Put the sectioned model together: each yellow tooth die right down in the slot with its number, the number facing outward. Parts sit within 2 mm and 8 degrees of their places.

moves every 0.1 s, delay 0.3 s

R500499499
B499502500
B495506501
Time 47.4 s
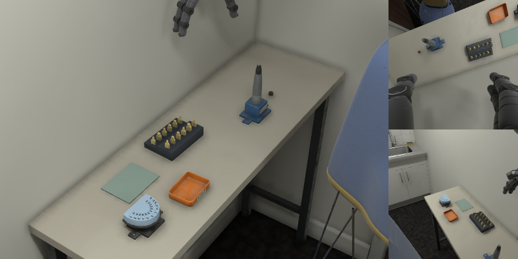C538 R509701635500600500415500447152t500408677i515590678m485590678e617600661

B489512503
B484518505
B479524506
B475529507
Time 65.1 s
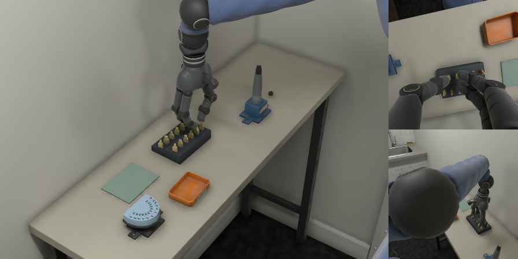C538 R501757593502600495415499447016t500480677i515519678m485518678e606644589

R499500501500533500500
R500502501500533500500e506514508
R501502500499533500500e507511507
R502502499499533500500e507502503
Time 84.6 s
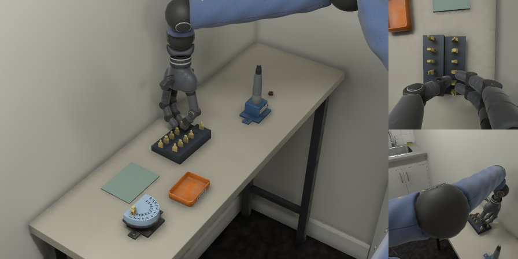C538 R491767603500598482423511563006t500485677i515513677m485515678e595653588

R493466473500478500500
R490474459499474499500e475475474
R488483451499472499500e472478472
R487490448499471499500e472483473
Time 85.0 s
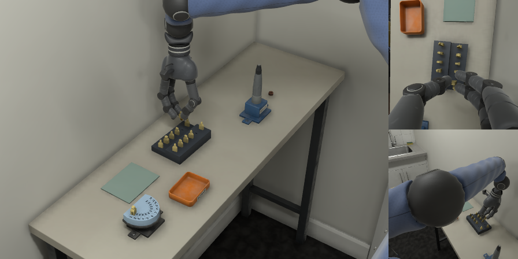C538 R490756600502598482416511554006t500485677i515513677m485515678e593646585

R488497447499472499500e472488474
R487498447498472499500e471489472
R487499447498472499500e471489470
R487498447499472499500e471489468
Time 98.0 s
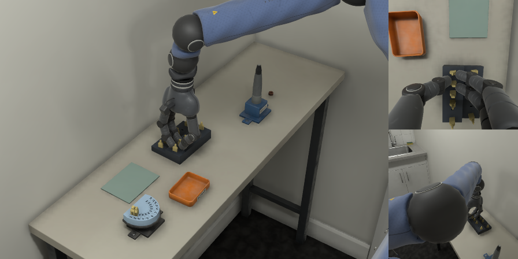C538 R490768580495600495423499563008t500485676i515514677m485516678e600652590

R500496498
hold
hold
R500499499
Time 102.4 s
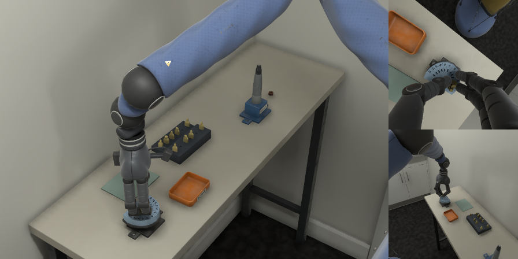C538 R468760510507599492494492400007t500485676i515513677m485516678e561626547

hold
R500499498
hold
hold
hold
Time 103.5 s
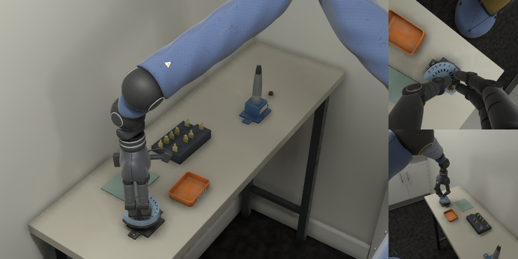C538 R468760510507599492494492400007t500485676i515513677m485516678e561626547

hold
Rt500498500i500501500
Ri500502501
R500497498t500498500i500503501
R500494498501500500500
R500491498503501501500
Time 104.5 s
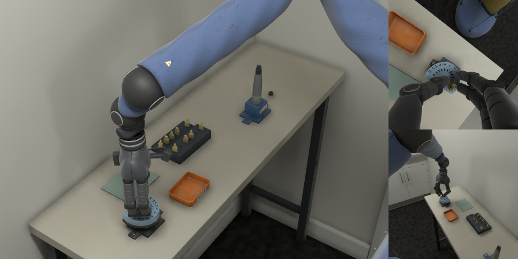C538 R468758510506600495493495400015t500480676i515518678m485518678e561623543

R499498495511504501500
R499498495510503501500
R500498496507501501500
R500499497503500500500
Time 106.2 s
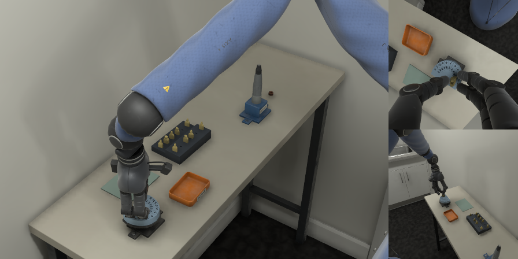C538 R468755508504598521485521403015t500480676i515518678m485519678e554617526

R499500496
R500501498
R500502499
R500503499
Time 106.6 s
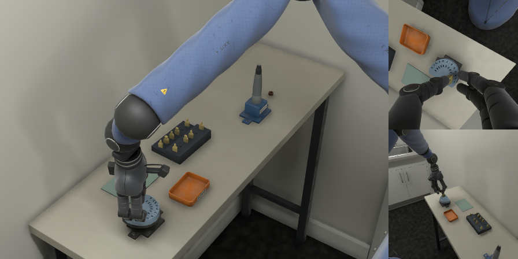C538 R466755505504598521484521404015t500480676i515518678m485519678e553616524

R501503499
R501504499
R500506499
R500508499
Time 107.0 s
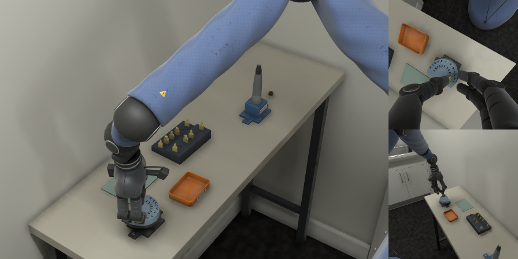C538 R466756505504598521484521404015t500480676i515518678m485519678e552617524

R500509499t500499501
R500509499
R500507500
R501506499
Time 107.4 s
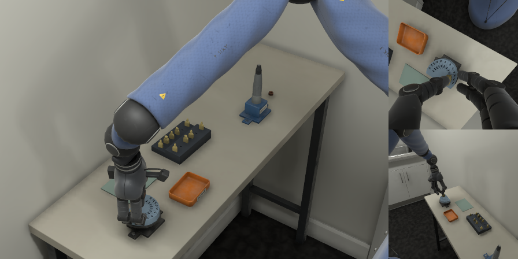C538 R466758505504598521484522404015t500481676i515518678m485519678e551618524

R501506499
Rt500500502
R501503500
R501492500499501500500
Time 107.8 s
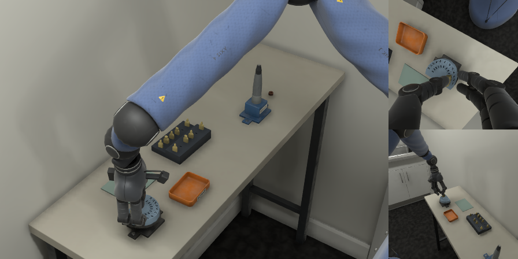C538 R466758505504598522484522404016t500480676i515518678m485519678e551619524

R502480504498505500500t500500501m500499500
R504476520498515500500t500504498i500498500m500496499e511495513
R506481536498525499500t500502499m500498500e510502520
R508490544498530499500e508511527
R508496547498531499500e507515530
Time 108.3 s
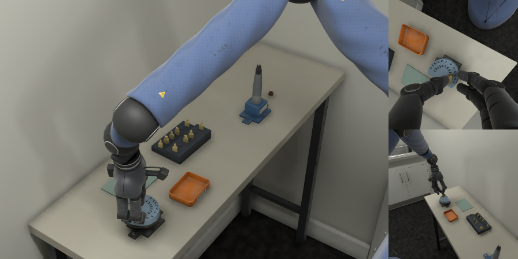C538 R466753507505598520478521405015t500480678i515518678m485518678e554616527

R508497547498531499500e508516531
R508497546498531499500e509517531
R508498545498531499500e510519531
R508499546498530500500e511519531
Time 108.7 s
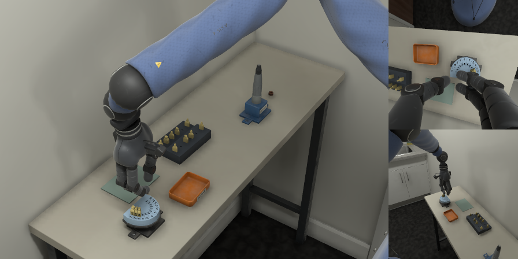C538 R470750526514598512439518423011t500482677i515516678m485517678e559621540

R508499547498530500500e513519531
R508499546498530500500e514520531
R508499546499531501500e516520531
R508499545499531501500e517513525
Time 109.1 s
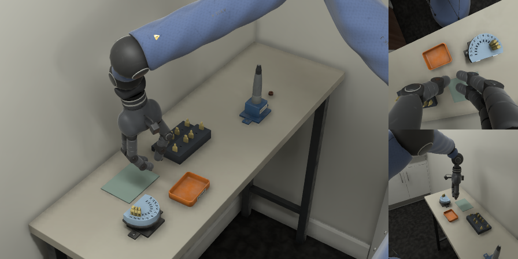C538 R474749547517598501411516458011t500482677i515516678m485517678e566628554

R509499545499530501500e517509521
R509500545499530502500e519514525
R508504545499530502500e521522529
R508508544499530502500e520526529
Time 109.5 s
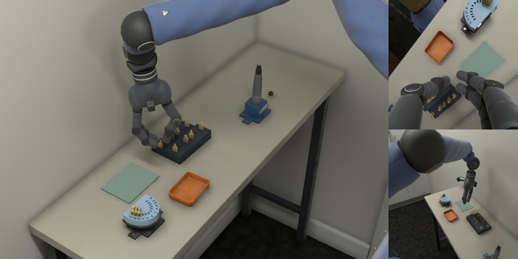C538 R478749567514598490401515503011t500482677i515516678m485517678e574633566

R507514538499528502500e519527528
R506520528499524502500e518528526
R503521515500518502500
R502519506501512501500
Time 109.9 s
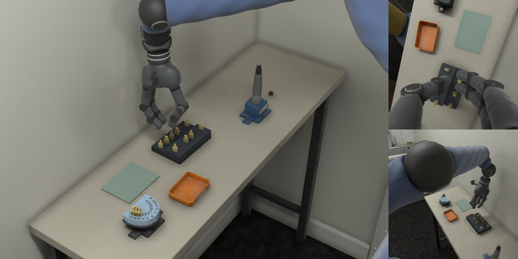C538 R482753587506598484412513547011t500482677i515516678m485517678e585643578

R501510500501506501500
R500502498
R500499498500500500500
hold
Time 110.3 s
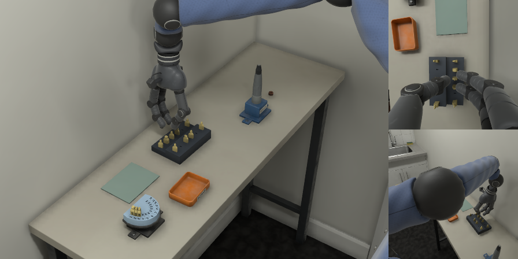C538 R483762594500598482426512566011t500482677i515516678m485517678e590650585

hold
hold
hold
hold
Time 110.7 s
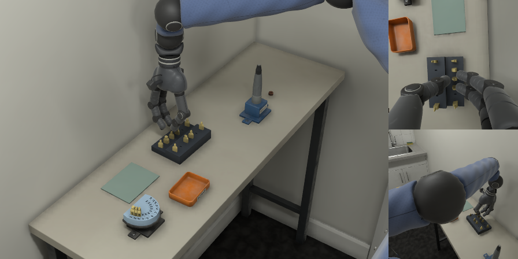C538 R483762593500598482427512567011t500482677i515516678m485517678e590651585

R499498498
hold
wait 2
R500505498
R501511498
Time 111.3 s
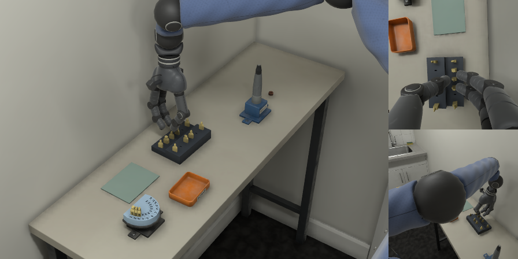C538 R483762593500598482426512567011t500482677i515516678m485517678e589651585

R501512498
R500509499
R500507498
R500506498
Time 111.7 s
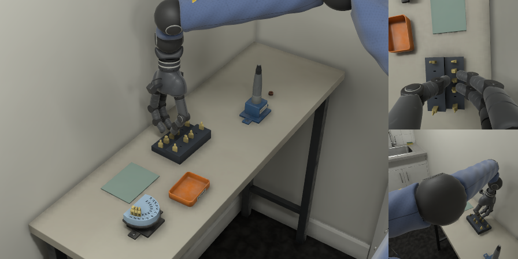C538 R483766593500598482426512567011t500482677i515516678m485517678e589653586

R500505499
R500504499
R500502499
R500500498
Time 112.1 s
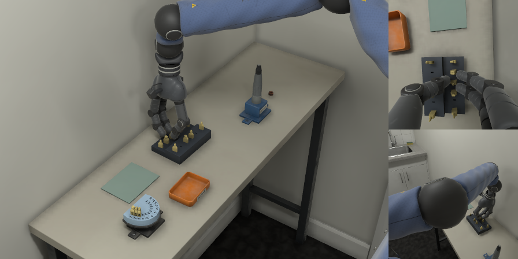C538 R483769593500598482426512567011t500482677i515516678m485517678e589655586

Rt500504500i500497501m500496500
Rt500503499i500499500m500498499
Rt500504498i500498499m500497499
hold
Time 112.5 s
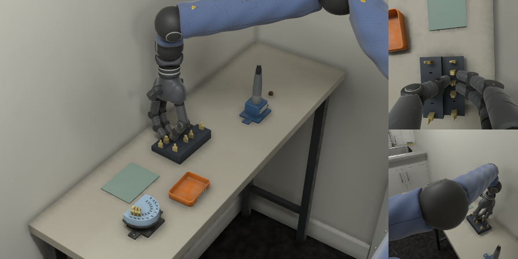C538 R483770593500598482426512567010t500483677i515515678m485516678e589656587

Rt500503499i500498499m500496499
hold
hold
R500498499i500499500
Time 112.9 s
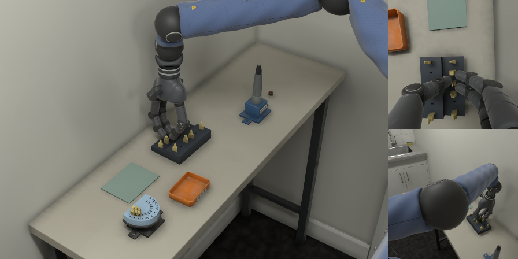C538 R483770593500598482426512567007t500485676i515513677m485515678e589656587

R500496499m500496499
R500495499
R501495498e498498498
hold
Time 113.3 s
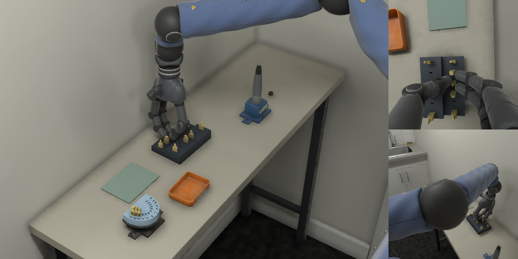C538 R483770593500598482426512567006t500485676i515512677m485515678e589656586

R500498498
hold
R500499499
R500498499
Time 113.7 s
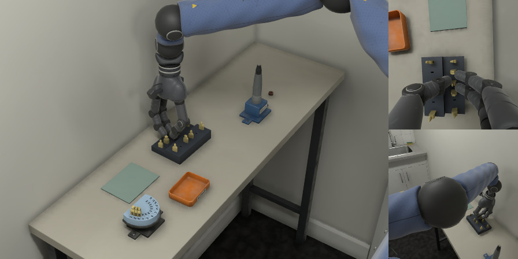C538 R483769593499598483426511567006t500485676i515512677m485515678e589654586

R500496499
R500493498
R500486498
R500479498500499500500
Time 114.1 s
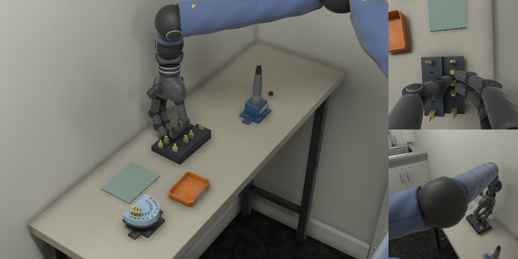C538 R483768593499598482426512567006t500485676i515512677m485515678e589654586

R500471495500491500500
R499466489500482500500e487475481
R497468478500475500500e482472476
R495474469500472499500e478474473
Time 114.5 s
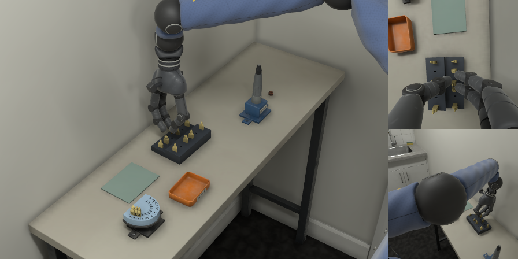C538 R483760593500598482423511563006t500485676i515512677m485515678e589650584

R494482463500470499500e476478472
R494489460500470499500e477482473
R495494459500470499500e477485473
R494495458499470499500e477485472
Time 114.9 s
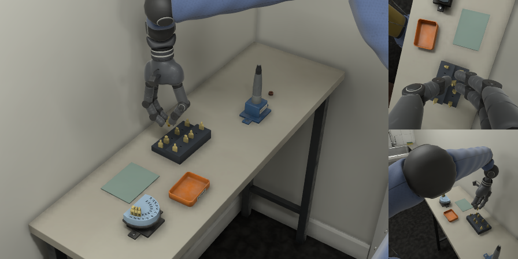C538 R481749581507598484404512527006t500485676i515512677m485515678e582637573

R494498457499471499500e477486471
R494499457500471499500
R494499457500470500500
R495498457500470500500
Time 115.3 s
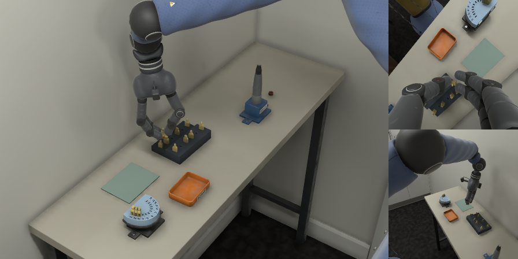C538 R479748566514598487402512487006t500485676i515512677m485515678e575631564

R495499458500471499500
R495499458500471499500e480487465
R495500457500470499500e482486464
R495499457500470499500t500502500m500495498e484487465
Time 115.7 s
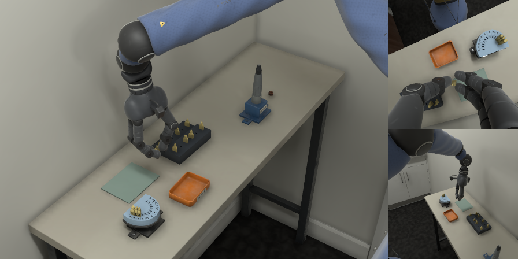C538 R476748546519598496421513441006t500485676i515512677m485515678e565622548

R495500457500471499500e485489466
R495501458500471499500
R495504458500470500500e486500478
R495507460500472500500e488503483
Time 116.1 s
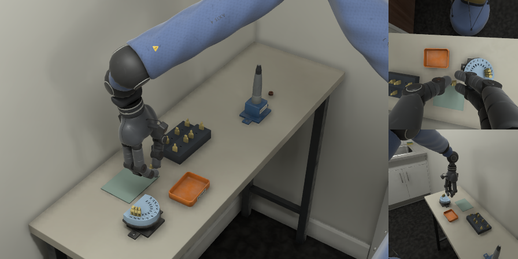C538 R473748530521598504450514414006t500485676i515512677m485514678e560617536

R497512469500476500500e487506488
R498515478500481500500e488513500
R499516489499489500500e490517507
R500514497e492514506
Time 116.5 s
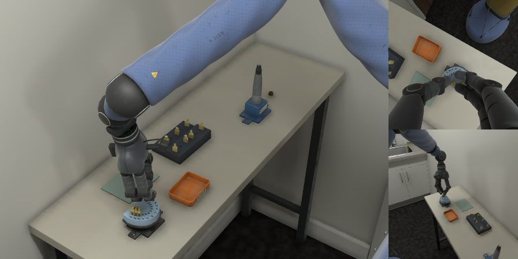C538 R471751512518597514495515401006t500485677i515512677m485514678e554615523

R501507499500500500500e495508504
R501501499e497504502
hold
hold
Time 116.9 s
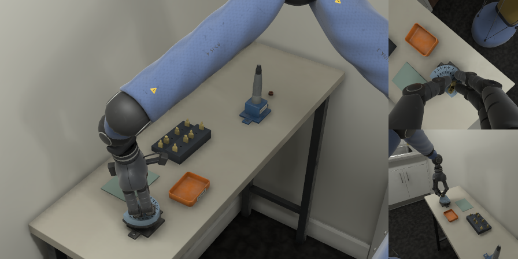C538 R470758509517597515505514401006t500485677i515512677m485514678e551619525

hold
hold
hold
R501499500
hold
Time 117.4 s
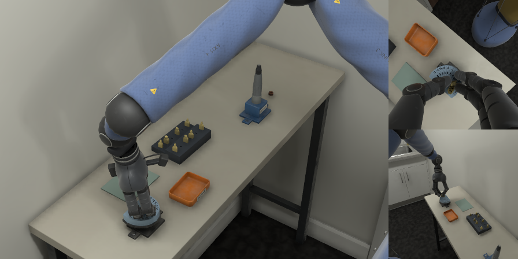C538 R470757509516597515505514401006t500485677i515512677m485514678e551619525

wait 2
R498500499501498496500e489510494
R496501498502496493500e481517488
R496502498e485514491
R499502498501499498500
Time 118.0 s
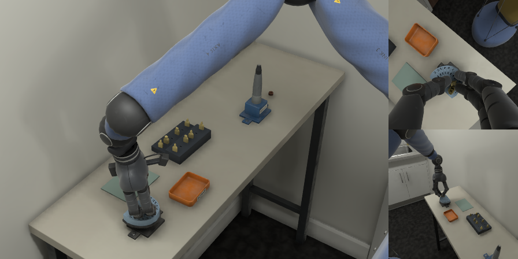C538 R470757509517597515505515401006t500485677i515512677m485514678e549621525

hold
R501500499
R501501500
R501502500
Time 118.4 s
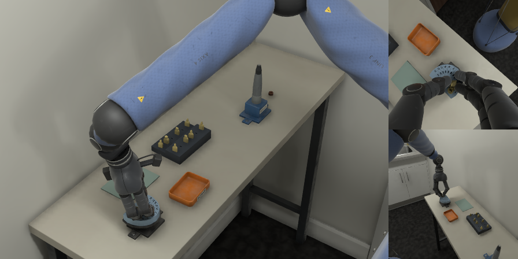C538 R469759509523596517510515402006t500485677i515512677m485514678e546624522

hold
hold
R500500499t500504498m500497499
Rt500503499
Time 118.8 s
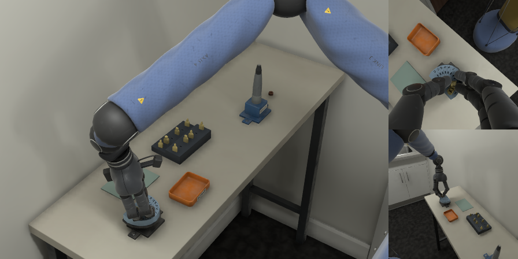C538 R469759509522596517510516402006t500485677i515512677m485514678e546624522

Rt500501500m500499500
R501500499t500499500i500501500m500501500
Rt500497500i500503500m500502500
Rt500497500m500503500
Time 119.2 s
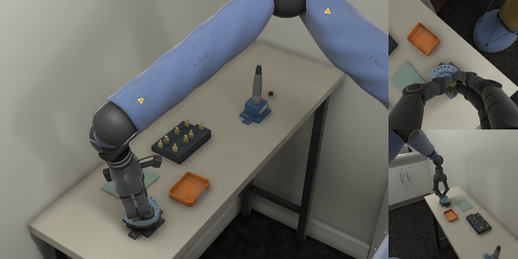C538 R469759509522596517510516402006t500485676i515512677m485514678e545624522

Rm500502500
hold
Rt500499500i500502501
R501497499i500502501
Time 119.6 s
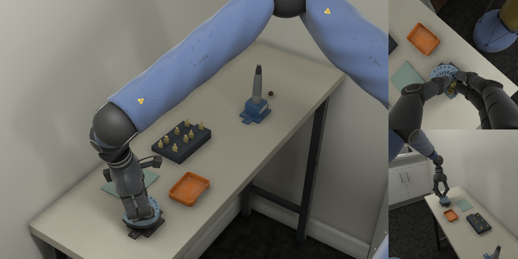C538 R469760509522596517510516402012t500482677i515515677m485517678e545624522

R501495499500500501500i500502501
R501492499500501502500
R501490499501501506500i500501500
R502489498502501510500i500501500
R503491497503501514500
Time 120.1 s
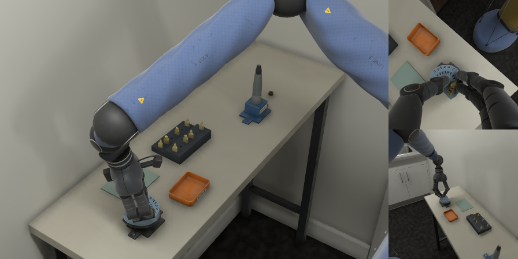C538 R469758509522596517509516402014t500481677i515516678m485517678e547623523

R502493496502502515500
R501496496501501510500
hold
R500499499500500501500
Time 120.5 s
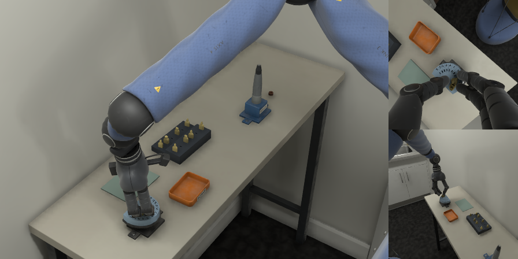C538 R470755509506598521505521402014t500481677i515517678m485517678e555619532

hold
R500499499
hold
hold
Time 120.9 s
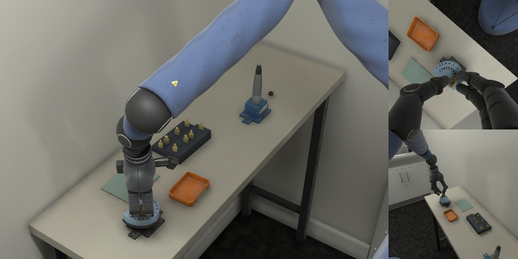C538 R469754508500598521502521402014t500481677i515517678m485517678e557618533

R500499498
hold
hold
hold
R500499493
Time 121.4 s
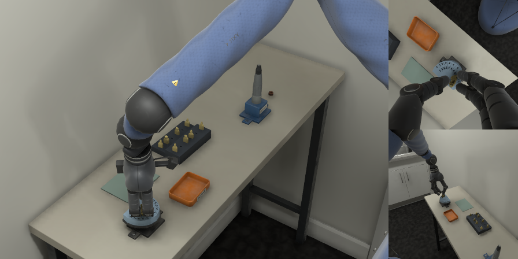C538 R469754508500598521502521402014t500481677i515517678m485517678e557618533

R499498489
R499498489
R499498492
R500500495
R500501498
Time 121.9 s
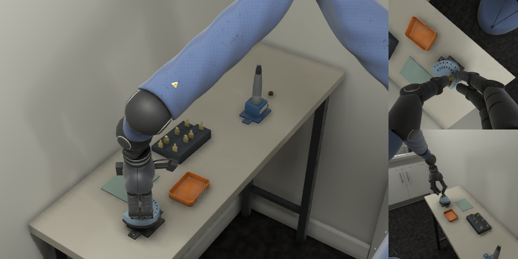C538 R469754505500598521502521402014t500481677i515517678m485517678e556618532

R500502499
R500503499
R501504498
R501504498
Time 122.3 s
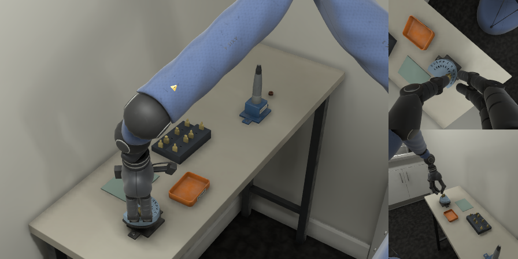C538 R469755504500598521502521402014t500481677i515517678m485517678e555619531

R501506497e497504500
R501508497t500501500e496505501
R501509497e496507503
R501510498e496508504
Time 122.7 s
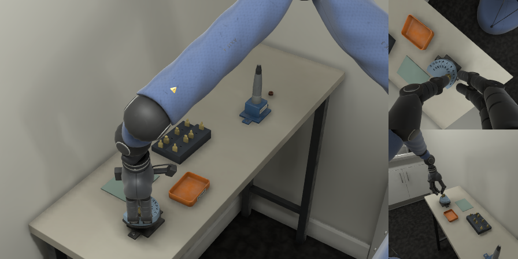C538 R469756504500598522502522402015t500480677i515517678m485517678e554619531

Rt500502500e497507504
hold
R501506498498500499500
hold
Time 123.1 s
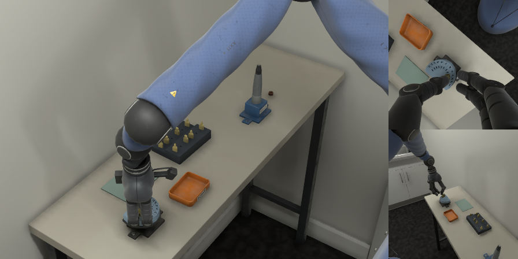C538 R469758503499597522502522403015t500480676i515517678m485517678e553620531

Rt500502500
R501504499
R501492500498502499500
R501480504498506499500t500501500
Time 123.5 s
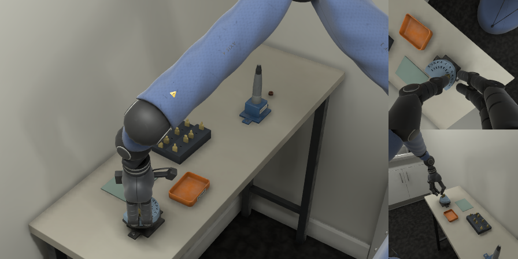C538 R469758503500598522502522403015t500480676i515517678m485517678e553620531

R501478518498517499500t500503499i500497499m500498499e508496508
R502484532498527499500m500497499
R502492539498531499500t500501500i500499500m500500501
R502497541498531498500t500502500i500499500m500499500
